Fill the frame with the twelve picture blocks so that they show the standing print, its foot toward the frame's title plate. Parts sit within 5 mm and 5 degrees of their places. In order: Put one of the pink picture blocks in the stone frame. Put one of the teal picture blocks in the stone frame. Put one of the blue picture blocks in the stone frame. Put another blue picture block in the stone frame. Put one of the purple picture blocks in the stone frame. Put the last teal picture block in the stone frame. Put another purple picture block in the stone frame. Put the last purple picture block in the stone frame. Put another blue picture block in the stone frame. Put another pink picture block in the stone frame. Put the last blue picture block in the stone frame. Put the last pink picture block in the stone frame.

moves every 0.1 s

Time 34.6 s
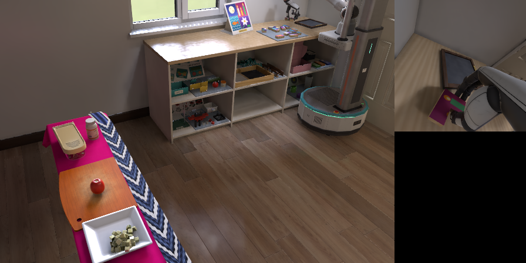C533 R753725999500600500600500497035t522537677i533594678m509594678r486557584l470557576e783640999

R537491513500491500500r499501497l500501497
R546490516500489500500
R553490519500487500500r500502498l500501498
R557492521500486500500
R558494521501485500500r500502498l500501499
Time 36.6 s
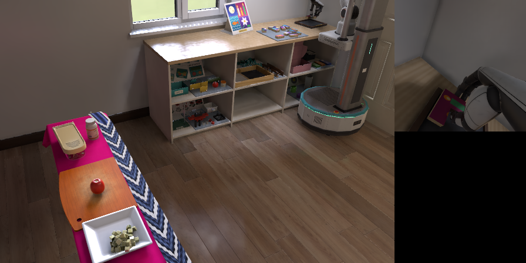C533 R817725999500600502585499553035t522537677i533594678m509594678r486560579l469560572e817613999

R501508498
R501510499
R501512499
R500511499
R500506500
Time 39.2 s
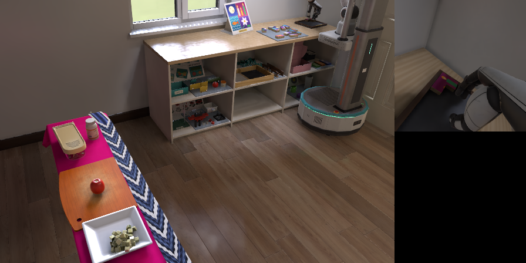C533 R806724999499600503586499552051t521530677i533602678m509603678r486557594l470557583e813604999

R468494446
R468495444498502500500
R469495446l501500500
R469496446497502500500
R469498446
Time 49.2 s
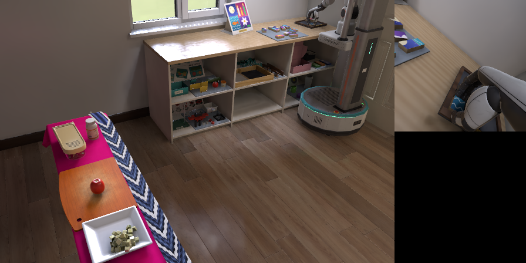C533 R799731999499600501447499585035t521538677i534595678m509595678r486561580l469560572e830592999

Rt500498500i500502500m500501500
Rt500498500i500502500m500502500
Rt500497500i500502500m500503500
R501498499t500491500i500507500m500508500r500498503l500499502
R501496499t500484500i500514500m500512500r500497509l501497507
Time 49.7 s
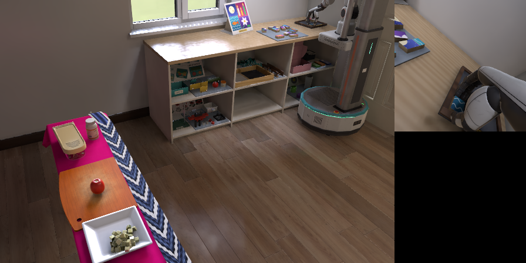C533 R799731999499600500447499585045t521534677i534599679m509600678r486560580l469559573e830591999

R500489500t500482499i500517499m500515499r500499507l501498505
R498484500t500484500i500516500m500516500r500499504l501498507
R489487498500496500500t500488500i500512500m500512500r500500503l501499506
R478493495500491500500i500506500l501498504
R465494493500487500500r500500503l500500502
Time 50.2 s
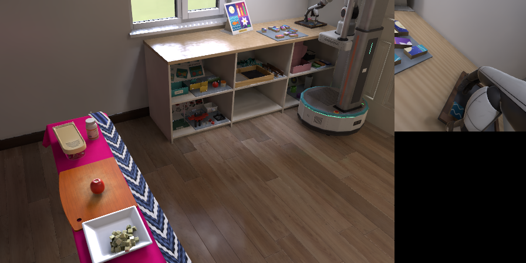C533 R793726999499600501442499581089t521511677i534622678m509621678r486558590l470556583e829590999

R456493491500483500500r500500503l500500501
R449492489500480500500
R445493488499479501500r500500502l501500501
R444493488499479501500t500501500r500499502
R445494488500479501500
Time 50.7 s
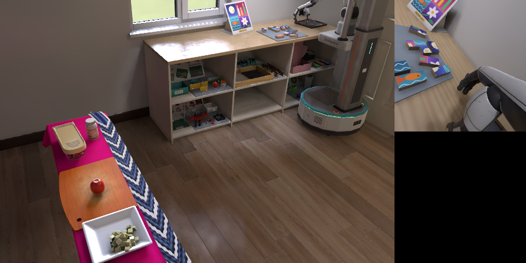C533 R769723999501600500419500558091t521510677i534622678m509622678r486558593l470555585e823592999

R444495488500479502500
R444497488499479502500
R444498488499478502500
R443499488500478502500
R443501488500479502500
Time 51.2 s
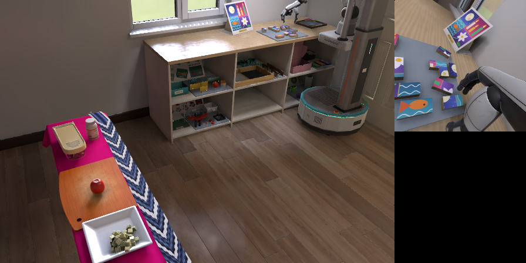C533 R737721999501600500402501520090t521511677i534622678m509622678r486557594l470556585e811598999

R444503488499479502500
R443504488499478502500
R446504489500479502500
R451504489500482502500
R461504491499486502500
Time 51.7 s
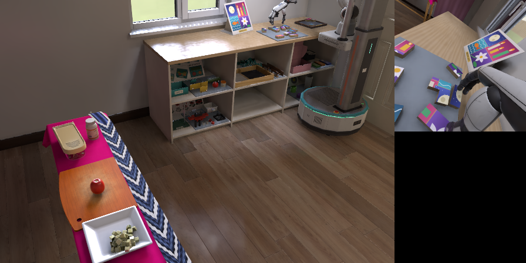C533 R704724999502600500403502477090t521511677i534622678m509622678r486557594l470556585e793612999

R471502494499489502500
R481501496500492502500
R491500498
hold
R501499500
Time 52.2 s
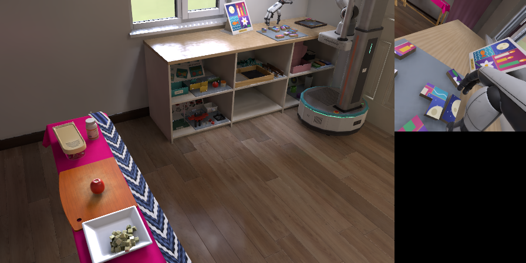C533 R694725999500600500407500465090t521511677i534622678m509622678r486557594l470556585e787619999

hold
hold
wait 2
R502498500
hold
hold
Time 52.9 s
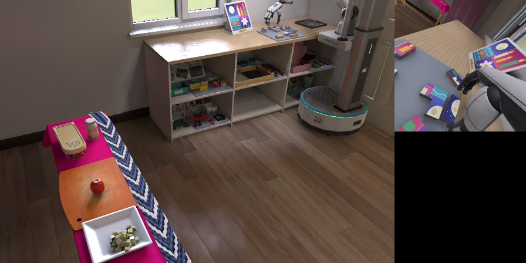C533 R695725999500600500406500465090t521511677i534622678m509622678r486557594l470556585e788619999

hold
R501506499
R501512499
R501516499
R501514500
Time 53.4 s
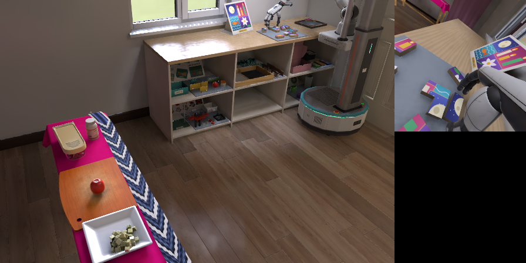C533 R694731999500600500406500465090t521511677i534622678m509622678r486557594l470556585e786621999

R501511500
R501507500
hold
R502499500
hold
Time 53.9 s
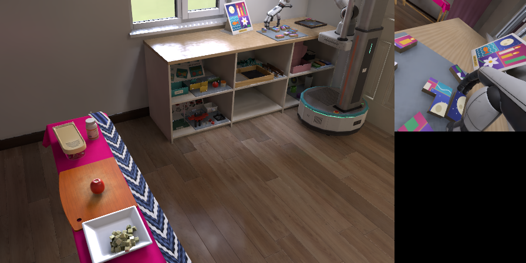C533 R695734999500600500406500465090t521511677i534622678m509622678r486557594l470556585e786622999

hold
Rt500503500i500498500m500497500
Rt500505500i500496500m500495500
Rt500505500i500495500m500495500
R501499499t500505500i500495500m500495500
Rt500504500i500495500m500495500
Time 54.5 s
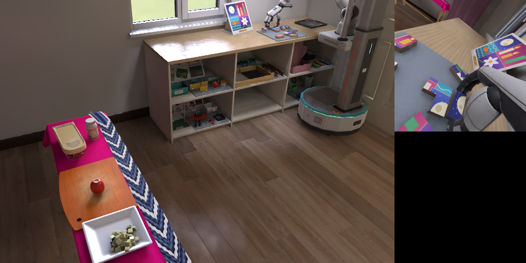C533 R695734999500600500406500465078t521517677i534616678m509616678r486557594l470556585e786622999

Rt500504500i500495500m500495500
Rt500499500i500499500m500501500
Rt500504500i500499500m500499500r500500499l500500499
Rt501508500i500498500m500497499r500501496l500500497
Rt501511500i499496500m500494499r500500496l501500496
R501498500t501510499r500500496l501501496
R501492500t500510499i499494499m500494499r499500496l501501496
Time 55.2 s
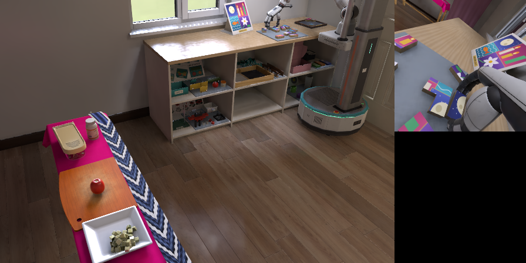C533 R695734999500600500406500465075t521518677i533615678m509614678r486557590l470556581e786622999

R501486500i500494499r499500496l501501496
R501480500r500501496l500501497
R502479500i500495500r500501496l500501497
R508484504500506500500
R516492509500515500500r500501496l500501497
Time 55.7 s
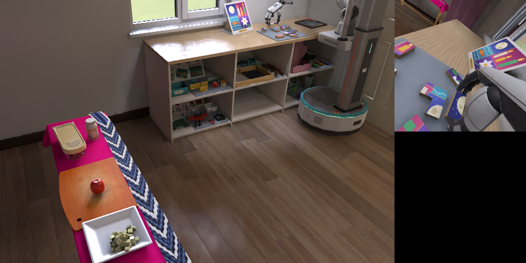C533 R695725999500600500406500466075t521518677i534614678m509614678r486558584l470558576e788618999

R526495516500523500500
R533493521500530500500
R538492523500535500500r499502499l500501499
R540493524501537500500
R537494522501534500500
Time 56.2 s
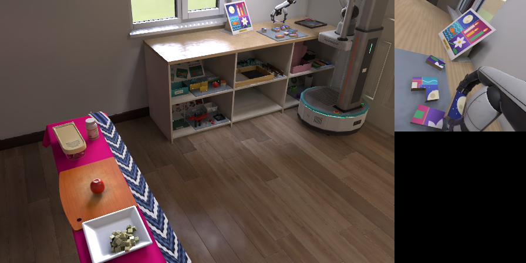C533 R713722999499600499403499526075t521518677i534614678m509614678r486560580l469559573e801605999

R533495521501531499500r500502499
R528496518501526498500
R524497515501522499500
R521497513502519499500
R519498511501517498500
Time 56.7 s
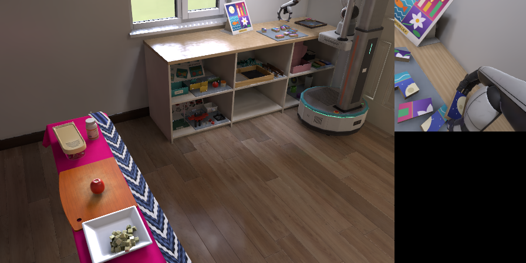C533 R728721999499600499428500569075t521518677i534614678m509614678r486561579l469559573e807599999

R516498510501515499500
R516499510501514499500
R516499509501514499500
R516498509501514499500
R516498510500515499500
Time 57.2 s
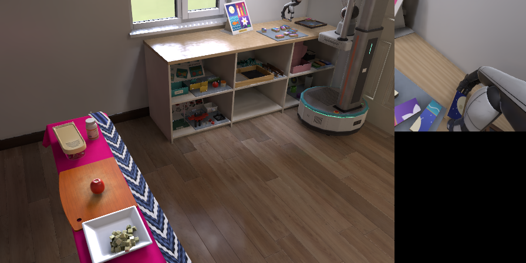C533 R737721999499600499450500587075t521518677i534614678m509614678r486561579l469559573e808598999

R518499512500517498500
R519499513501518498500
R521499514501520499500
R528500518501526499500
R534501522501532498500
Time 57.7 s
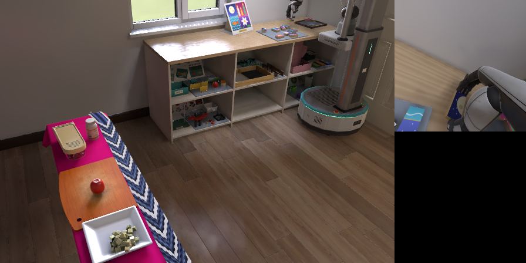C533 R749721999498600499488500599075t521518677i534614678m509614678r486561579l469559573e808599999

R537502525500536498500
R540503527500538498500
R541503527501538498500
R541504526501538498500
R537504524500535498500
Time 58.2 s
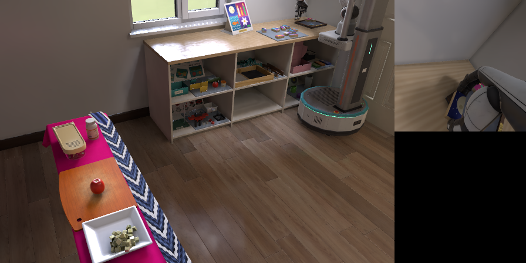C533 R768722999498600500550501587075t521518677i534614678m509614678r486561579l469559573e804606999

R532505521500531498500
R526504517500525498500
R520503512500519498500
R511501506500510498500
R505500502
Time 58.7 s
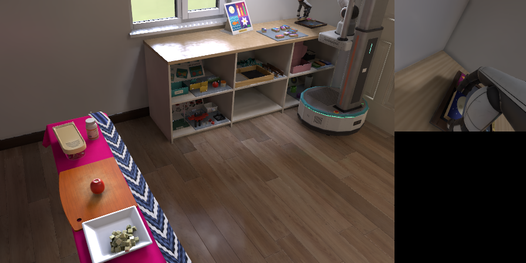C533 R783725999499600500585501553075t521518677i534614678m509614678r486561579l469559573e802615999

hold
hold
R500499499501500500500
hold
hold
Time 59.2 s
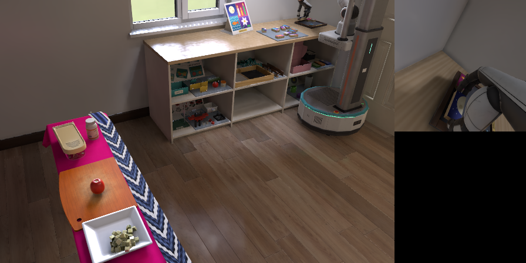C533 R783725999500600500585500553075t521518677i534614678m509614678r486561579l469559573e802615999

R501501500
R501504500499500500500
R501508500
R500510500
R500511499
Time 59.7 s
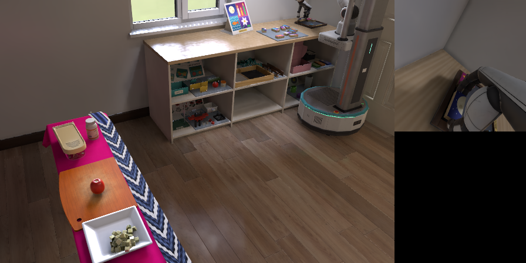C533 R783728999500600499585500553075t521518677i534614678m509614678r486561579l469559573e802617999

R500510499
R499505499
R498501499
hold
hold
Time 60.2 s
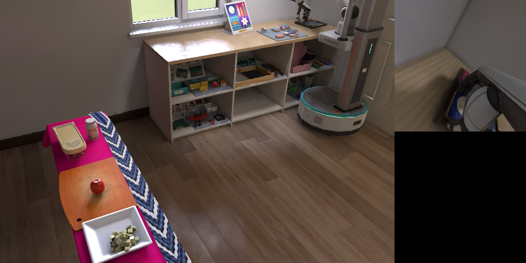C533 R782731999500600500585500553075t521518677i534614678m509614678r486561579l469559573e801618999

R501499500501500500500t501509499i499496499m499495499
Rt501504500i500498500m500498500
Rt500499500i500501500m500501500
Ri500501500
Rt500499500i500502500m500502500
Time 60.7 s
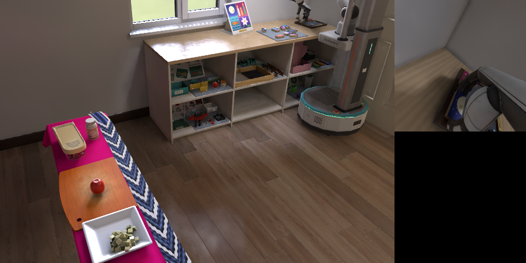C533 R782731999500600500585500553078t521516677i534615678m509615678r486561579l469559573e801618999

Rt500498500i500502500m500502500
R500498499t500496500i500505500m500505500r500500501l500500501
R500496499t500495500i500506500m500506500r500500504l500500504
R501488499r500496508l501497507
R501481499r500498505l502495506
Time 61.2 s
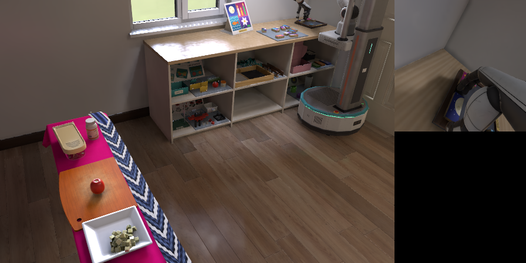C533 R782729999500600500585500553089t521511677i534622678m509622678r486560584l469558577e801617999

R501486499r500496506l501498506
R501496499499501500500r500498505l501499504
hold
Rr500500503l500500502
R499498498t500503500i500497500m500497500r500501503
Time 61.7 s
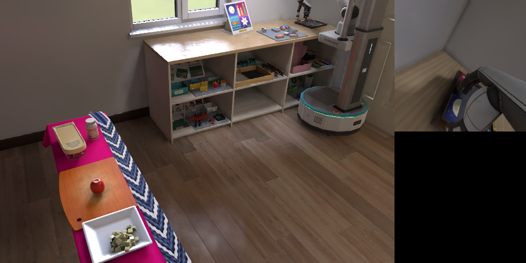C533 R782726999500600500586500552090t521511677i534622678m509622678r486556592l469555584e801616999

R492497493t500508500i500492500m500491500
R484495486t500512500i500488500m500488500
R474492477500501500500t500511500i500488500m500488500
R466490471500502500500t500510500i500488500m500489500
R460491466500502500500t500509500i500495500m500495500
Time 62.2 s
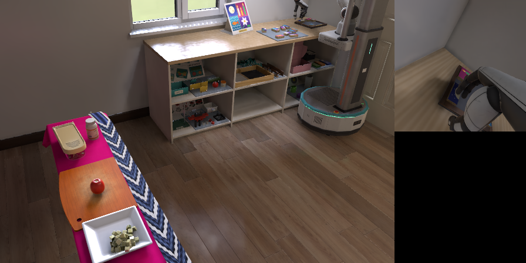C533 R769722999500600500587500550057t521526677i534605678m509605678r486557594l469556584e797614999

R457493464500502500500t500502500i500496500m500496500
R456496463499503500500t500503500
R457499463t500501500i500498500m500498500r500500499l501500500
R458502464499502500500t500506499i500496499m500496499r500500497l501500498
R459505464499502500500t500501500i500499500m500500499r499500500l501500500
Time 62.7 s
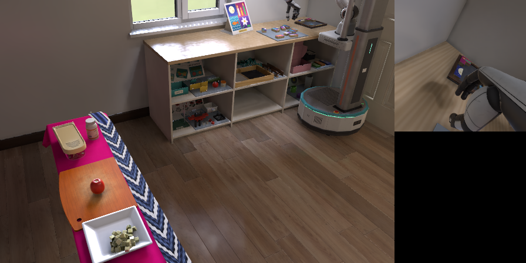C533 R744722999501600501589499546047t521532676i534600678m509600678r486557592l470556583e787615999

R462507468499502501500i500501500m500501500r500500501l500500501
R467507472
R475506478499501501500
R483504484
R491502492
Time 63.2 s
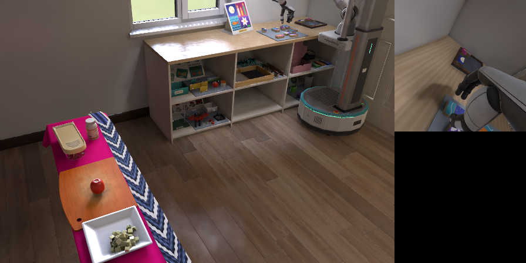C533 R729725999500600500590499544050t521531677i534602678m509602678r486557594l470556585e778620999

R498500498500500501500
hold
hold
R501505500
R501512499
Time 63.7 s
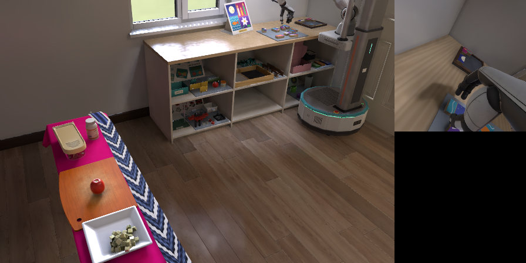C533 R729727999500600500590500544050t521531677i534602678m509602678r486557594l470556585e777621999

R502516499
R502515500
R501511500
R501507499
hold
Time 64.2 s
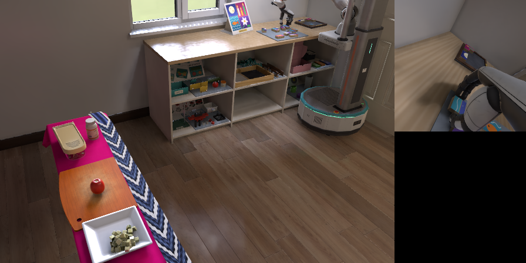C533 R729734999500600500590500544050t521531677i534602678m509602678r486557594l470556585e776624999

hold
R501499500
hold
Rt500503500i500498500m500497500
Rt500505500i500495500m500495500
Rt500505500m500495500
Rt500505500i500495500m500495500
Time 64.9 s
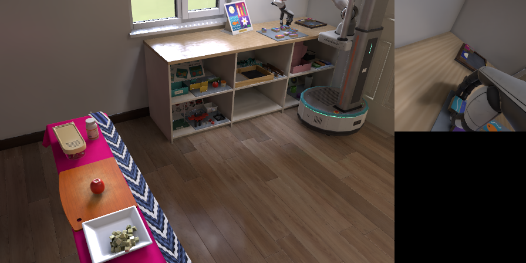C533 R729734999500600500590500544043t521535677i534599678m509598678r486557594l470556585e776624999

Rt500504500i500495500m500495500
Rt500504500i500495500m500495500
Rt500501500i499500500m500499500
Rt500506499i499499500m500499499r500500498l500500499
Rt501510497i499497499m500497498r500500496l501500496
Rt501510497i500496499m500496498r500500496l501501496
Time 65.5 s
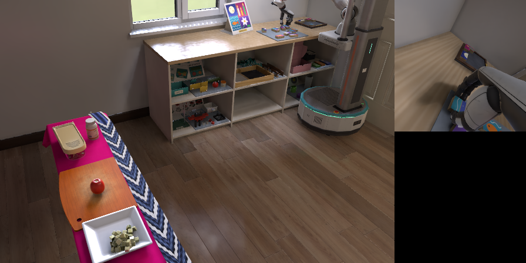C533 R729734999500600500590500544036t521538677i533595678m509595678r486557593l470556584e776624999

R502498499t501510498i500494499m499494499r500500496l501501496
R502492500m499494498r500500496l501501496
R501486500t500510498r500500496
R501481500r499501496l500501497
R502479500r499501496l500501497
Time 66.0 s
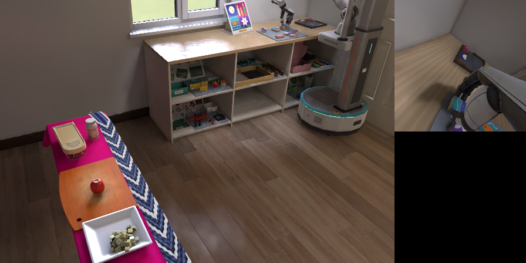C533 R729729999500600500590500544035t521538677i534594678m509594678r486557585l470557577e777621999

R505484501500494500500
R509493503500487500500r500501497l500501497
R514496505500480500500
R519494506500473500500r500502498l500501498
R523492507500467500500
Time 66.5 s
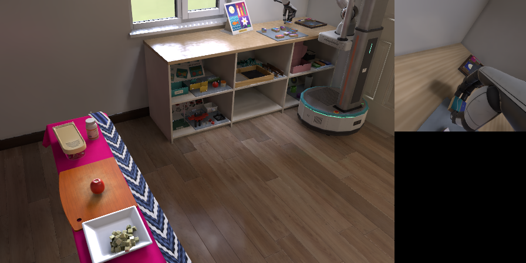C533 R733724999500600500577500564035t521538677i534594678m509594678r486558581l469559573e785611999

R526492509500462500500
R527493509500461501500m500495499r499502499
R528494508500460501500
R526494508501462501500
R523495507501466501500
